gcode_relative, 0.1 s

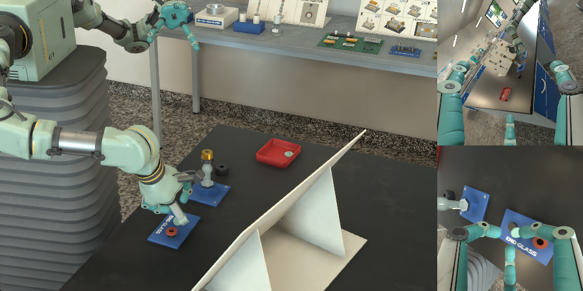R 545 -416 41, 25 40 -88, -39 -79 -47, 33, tips 0 -24 133, 21 12 132, -21 12 132. L 415 153 265, 30 -94 -19, -93 -24 -27, 142, tips 0 82 147, 71 -41 147, -71 -41 147. Base. Camera 794 -1396 785, -14 86 -50, 99 16 0

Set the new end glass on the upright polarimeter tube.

T1 G91 G1 X0.2 Y-0.3 Z-4.3 A-0.3 B-0.7 C0.3 S33.2
